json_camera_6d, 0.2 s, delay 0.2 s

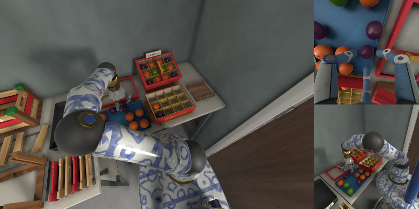R -210 -1 724, 1 56 83, -2 -83 56, 53, tips 0 -35 146, 30 17 146, -30 17 146. Base. Head -16 56. Camera 672, 0 -56 -83
{"arm": {"position": [-0.210, -0.001, 0.724], "rotation": [-1.000, 0.023, -0.008, -0.024, -0.830, 0.557], "gripper": 0.053, "thumb": [0.000, -0.035, 0.146], "index": [0.030, 0.017, 0.146], "middle": [-0.030, 0.017, 0.146]}, "base": [0.000, 0.000, 0.000], "head": [-0.278, 0.978]}

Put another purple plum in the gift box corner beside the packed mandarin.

{"arm": {"position": [-0.210, 0.013, 0.749], "rotation": [-1.000, 0.018, -0.015, -0.024, -0.830, 0.557], "gripper": 0.053, "thumb": [0.000, -0.035, 0.146], "index": [0.030, 0.017, 0.146], "middle": [-0.029, 0.017, 0.146]}, "base": [0.000, 0.000, 0.000], "head": [-0.278, 0.978]}
